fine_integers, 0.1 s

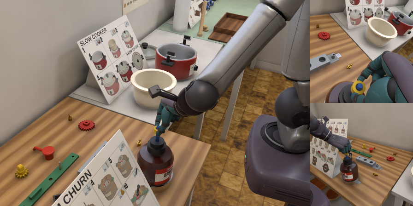R 418 76 219, 27 10 -96, 40 -92 2, 12, tips 15 28 124, 16 64 126, 6 45 65, -10 42 58, -21 41 53. Base. Camera 250 776 795, 21 -80 -56, -95 -30 7
41767,7583,21906,-30057,-6312,-4391,1163,1541,2765,12428,1565,6385,12583,647,4470,6492,-979,4178,5848,-2136,4073,5328,0,0,0

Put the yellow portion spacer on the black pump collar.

41800,7597,18850,-30051,-6310,-4391,0,1613,3352,12314,1640,5759,12440,645,4477,6514,-990,4176,5838,-2099,4074,5346,14,-4,-3
